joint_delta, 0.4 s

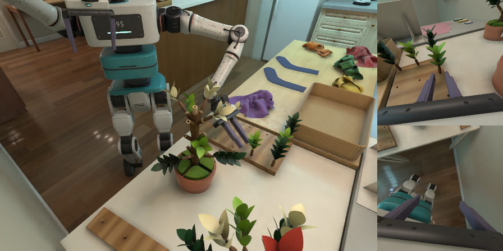R joints 129 20 -88 105 -45 104 -113, 285 -75 428, -9 -17 -98, 36 -92 12, 128. L joints 64 70 -108 106 -3 -63 119, 517 490 70, 71 46 -53, 55 -84 0, 32. Torso joints 372. Base. Camera 1103 203 694, -76 7 -65, 11 99 -2

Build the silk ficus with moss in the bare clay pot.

L497500503492499506507500
